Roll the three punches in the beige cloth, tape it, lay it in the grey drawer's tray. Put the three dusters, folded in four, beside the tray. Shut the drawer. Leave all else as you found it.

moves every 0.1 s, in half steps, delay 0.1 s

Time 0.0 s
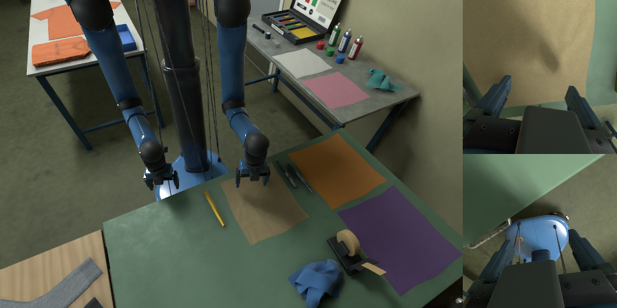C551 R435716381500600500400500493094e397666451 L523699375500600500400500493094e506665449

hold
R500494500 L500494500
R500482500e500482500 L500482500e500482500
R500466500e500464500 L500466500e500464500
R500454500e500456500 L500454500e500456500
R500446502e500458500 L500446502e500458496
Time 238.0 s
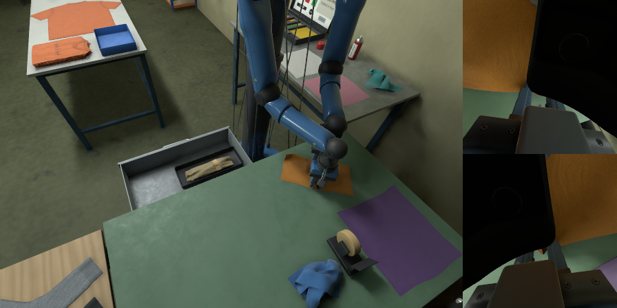C551 R591710380500600500596500473025e538641439 L599710409500600500404500526025e612643487

hold
R500506500500500500495 L501506503502500501494
hold
hold
L499506502500500500500
R500508500500500500494 L499506502500500500495
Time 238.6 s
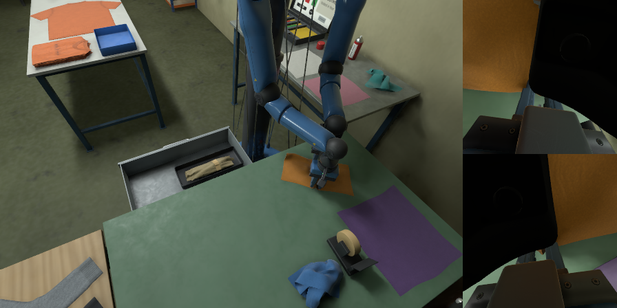C551 R591710380500600500596500473021e538641439 L599710409500600500404500526020e612643487

hold
R498506499
hold
R500506500500500500496 L502506501502500501495
hold
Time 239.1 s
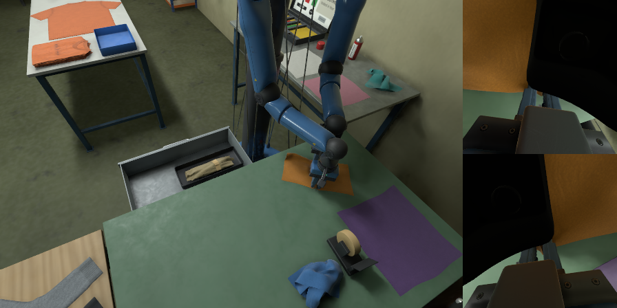C551 R591710380500600500596500473012e538641439 L599710409500600500404500526012e612644487

hold
R500508500 L499506502
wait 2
R500508500500500500494 L502506501500500500494
R500508500500500500494 L500506500500500500494
R500508500500500500494 L499506502502500501494
hold
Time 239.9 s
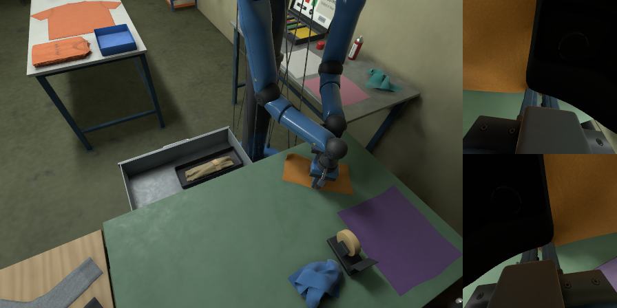C551 R591710380500600500596500473010e538641439 L599710409501600500403501526012e612644487

L502506501500500500495
L502506501500500500495
L501506503502500501495
hold
L500506500
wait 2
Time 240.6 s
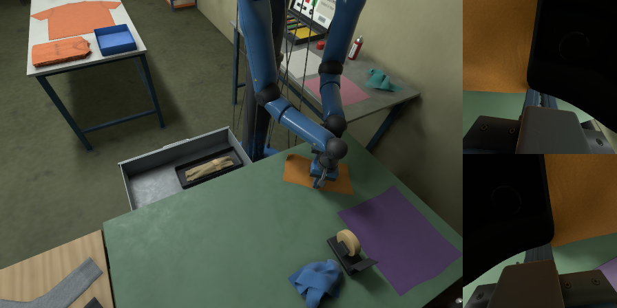C551 R591710380500600500596500473003e538641439 L599710409500600500403500526008e612643487

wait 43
R498500499 L501500503
R498492499 L501492503
R500480500 L500480500
R500470500502500501495 L500470500
R500468500 L499466502
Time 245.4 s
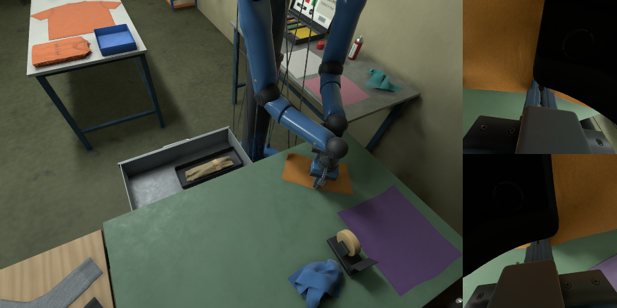C551 R591708380500600500596500473003e538641439 L599708409500600501403500526002e612644487

R500468500 L499468502
R500474500 L499474502
R498482499500498500500 L500482500
L500492500
hold
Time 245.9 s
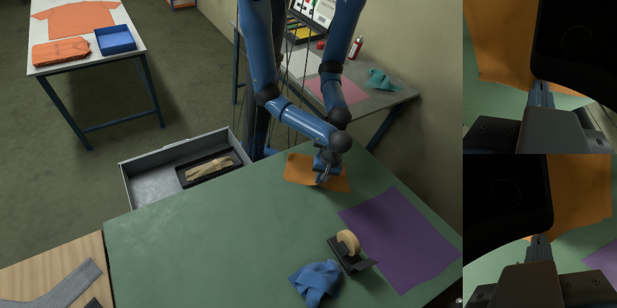C551 R591700380500600501597500474002e538641439 L599700409500600500403500526002e612644488

R500500500
hold
R500500500500500500538
L500500500497500501500
L500502500
L502504501496500501500
L500504500491500501500
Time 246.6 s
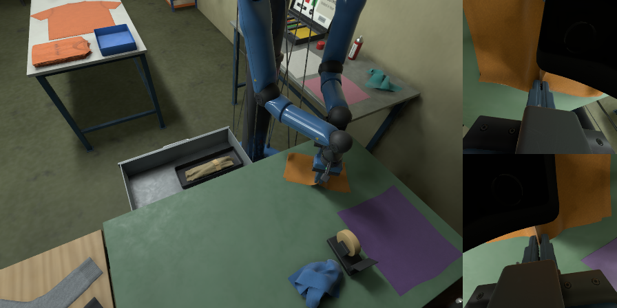C551 R591700380500600501597500474015e538641439 L599700409500600500403500526002e613644488

R501500503 L500504500490500503500
R503500505 L499506502490502503500
R503502510 L500506500490502503500
R504502514 L500506500490500503500
R503504516498502499500 L500506500490500503500
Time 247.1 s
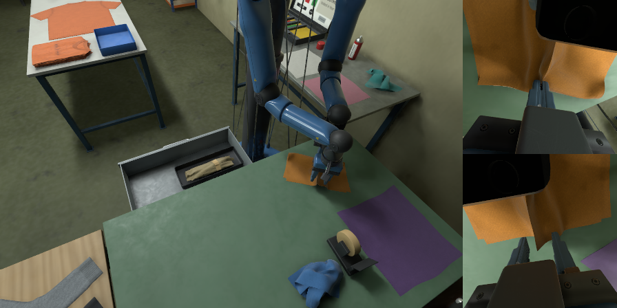C551 R591701381500600501597500474040e538641440 L599702409497600491404500527002e614645493

R503504516 L500506500491500501500
R504504514 L499504502491500501500
R506502508 L500502500493500502500
R503500505 L500502500496500501500
hold
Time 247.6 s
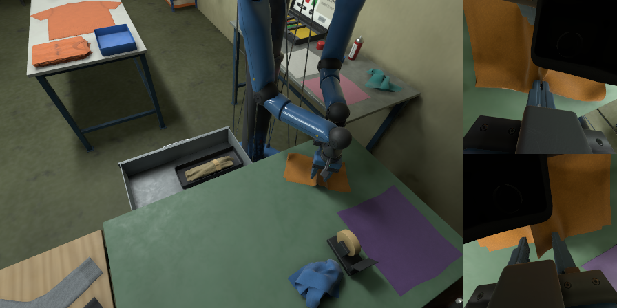C551 R592701384500600500596500473040e537642442 L599703409495598483404500527002e614645498

hold
R500500500
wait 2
R500506500 L500502500
R500516500 L500506500
R500526500 L500508500
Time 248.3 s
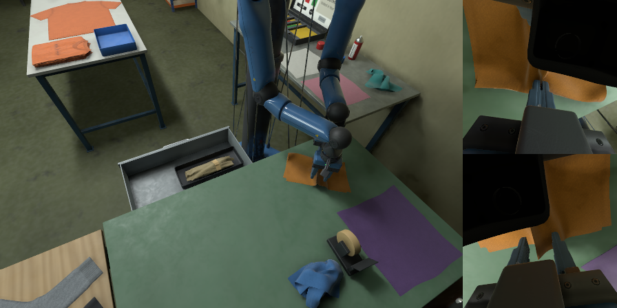C551 R592702384500600500596500473040e537642442 L599704409495598483404500527002e614645498

R500532500 L500510500
R500528500 L500508500
R500518500 L500506500
R500508500
hold
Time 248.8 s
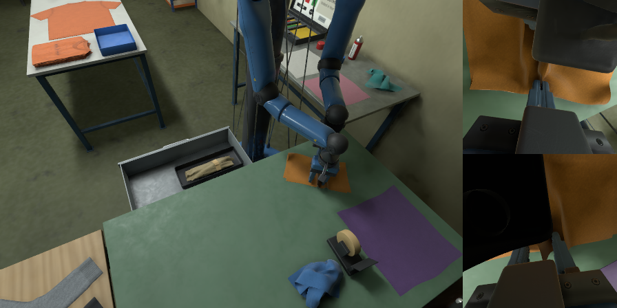C551 R592709384500600500596500473040e537642442 L599706409495598483404500527002e614645498

hold
hold
R499502502
R499504502
R500504500
hold
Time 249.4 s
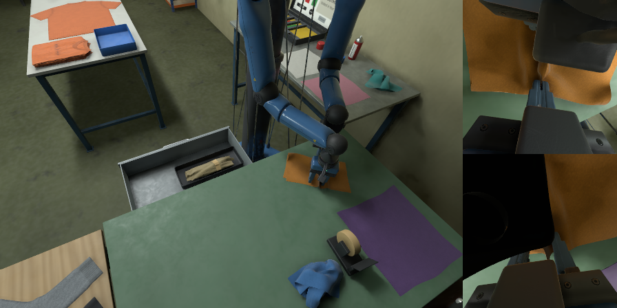C551 R592710384500600500596500473040e537642442 L599706409495598483404500527002e614645498

R500504500
R500504500499500502493
hold
R500506500
R498506499500500500504
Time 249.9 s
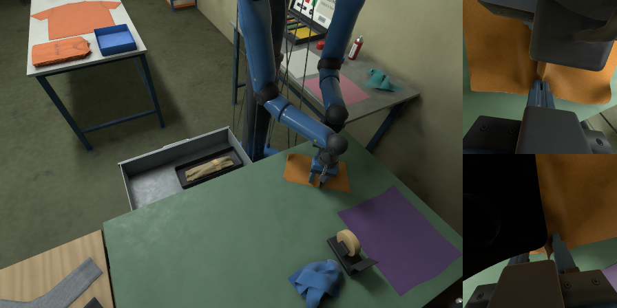C551 R592710384500600499596500473040e537641442 L599706409495598483404500527002e614645498

hold
hold
R499506502502500501495
hold
hold
hold
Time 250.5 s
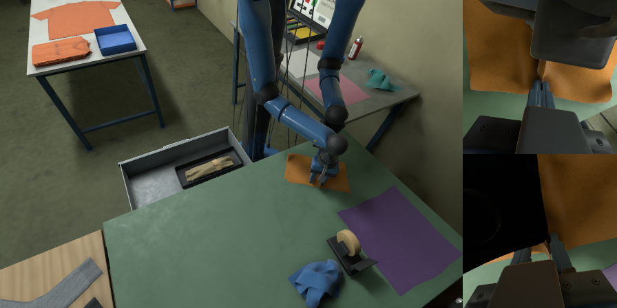C551 R592710384500600500596500473031e537641441 L599706409495598483404500527002e614645498

R497506501499500502495
R497508501
R497508501500500500495
R497506501
R497506501502500501494
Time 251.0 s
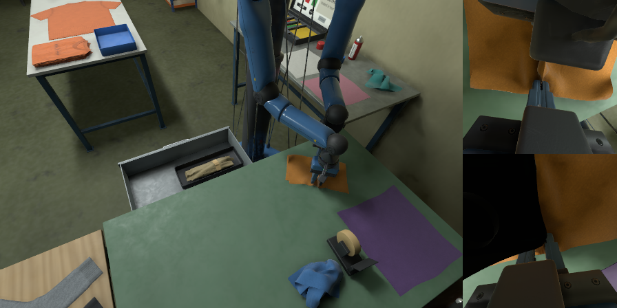C551 R592710384500600499596500473021e537641442 L599706409495598483404500527002e614645498

hold
R500508500500500500494
hold
hold
hold
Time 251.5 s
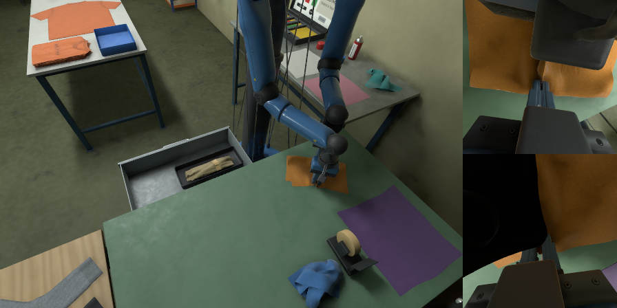C551 R592710384500600499596500473013e537641442 L599706409495598483404500527002e614645498

R499506502502500501493
R499506502502500501493
hold
hold
hold
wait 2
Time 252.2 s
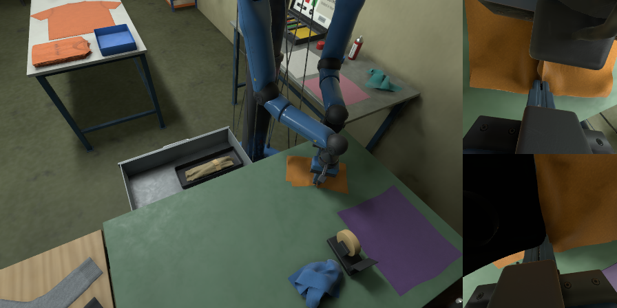C551 R592710384500600500596500473006e537641441 L599706409495598483404500527002e614645498

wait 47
R497500501 L500494500
R497492501 L500486500502500501500
R500480500 L500478500
R500468500 L501470498
R500464500 L500468500503500499500
R499466502 L500468500
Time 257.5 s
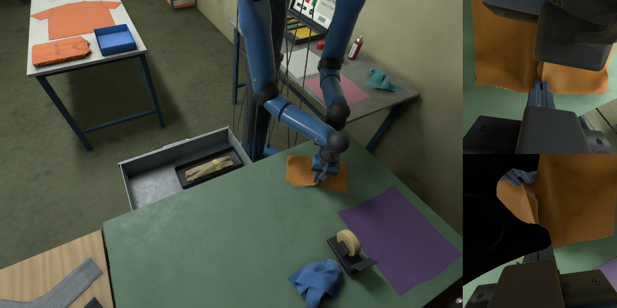C551 R592706384500600500596500473006e537642442 L599702409495598483404500527002e614645498

R500468500 L500470500503500499500
R500468500500498500500 L500470500
R500466500 L500470500503498499500
R500468500 L498470499
R500474500 L498476499502500501500
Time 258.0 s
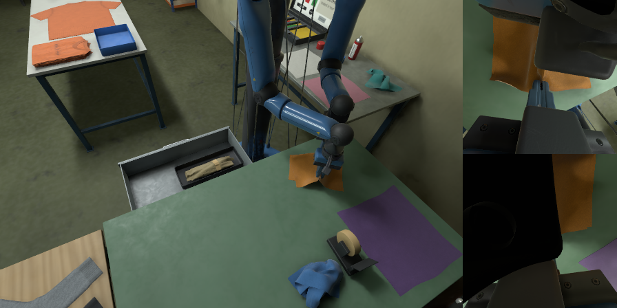C551 R592697384500600500597500474006e537642442 L599693409496599486404500526002e614645496

R499480502 L500482500
hold
R500498500
hold
hold
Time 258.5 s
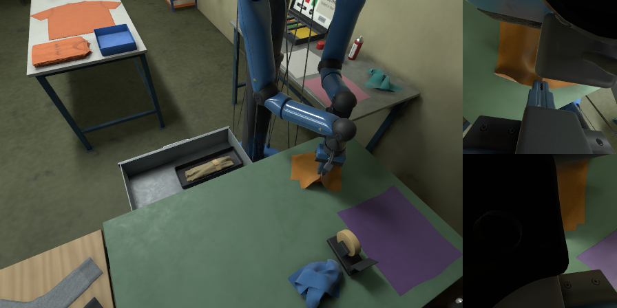C551 R592692385500600500597500474006e537642442 L599689409496599486404500526002e614645495

hold
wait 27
R500490500501500498500 L500490500501500498500
R498478499499502496500 L499480502499500496500
R498468499498502493500 L500470500498502493500
R497460501497502490500 L501462503499502491500
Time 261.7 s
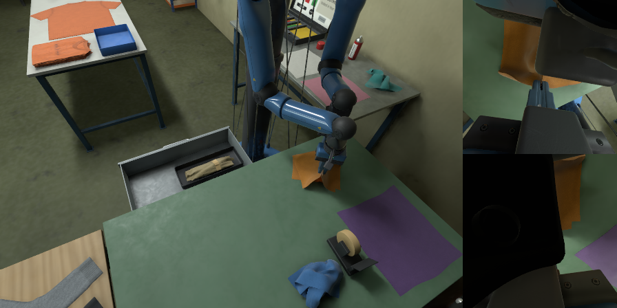C551 R592689384502600500596498473006e536642442 L599686409498599486404502526002e614645494

R497458501497502490500 L500458500498500489500
R498458499499504491500 L500458500498500489500
R500456500499504491500 L502458501497502490500
R500458500497504490500 L502460501497504490500
R497468508496508492500 L504470506499508491500
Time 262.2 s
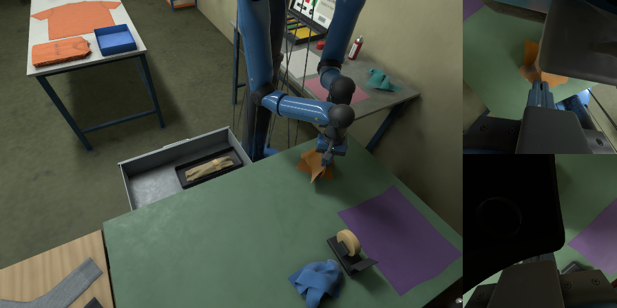C551 R592678384511599497595488471006e534642443 L599675409507598483405512528002e612645492

R495478515498514493500 L508478509498512493500
R495484520497518495500 L509484511496516494500
R495484520496518494500 L508486513496518494500
R494486519496518494500 L509486511497518495500
R494486519497520495500 L509484511498518493500
